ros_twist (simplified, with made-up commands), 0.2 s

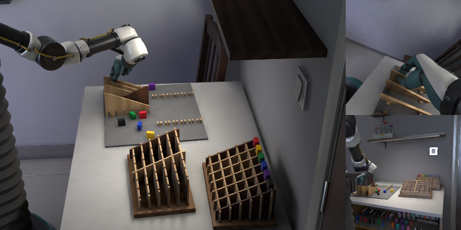R 561 -121 94, -30 26 -92, 56 83 5, 8, tips 16 35 124, 24 58 126, 7 58 126, -10 40 66, -22 39 59. Base. Camera -383 -1709 1067, 52 67 -53, 79 -62 -1

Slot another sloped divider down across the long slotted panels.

twist: {linear: {x: -0.001, y: 0.001, z: -0.003}, angular: {x: 0.00, y: 0.00, z: 0.00}}
gripper: {position: 0.000}
thumb: {thumb_x: -0.004, thumb_y: 0.015, thumb_z: 0.000}
index: {index_x: 0.000, index_y: -0.021, index_z: 0.001}
middle: {middle_x: 0.000, middle_y: -0.025, middle_z: 0.001}
ring: {ring_x: 0.000, ring_y: 0.000, ring_z: 0.000}
little: {little_x: 0.000, little_y: 0.000, little_z: 0.000}
cmd_vel: {linear: {x: 0.000, y: 0.000}, angular: {z: 0.00}}
